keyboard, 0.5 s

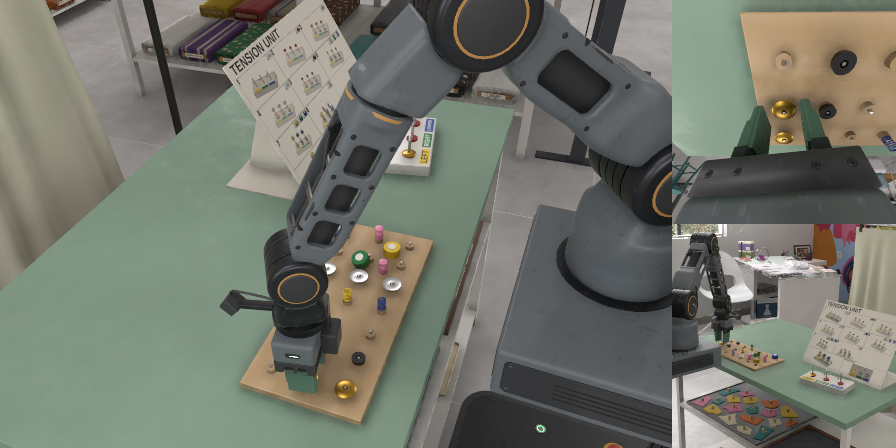R -67 660 501, 0 100 0, 19 0 98, 38. Base. Camera 701, -3 63 77, 100 4 0

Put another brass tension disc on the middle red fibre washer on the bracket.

> f7
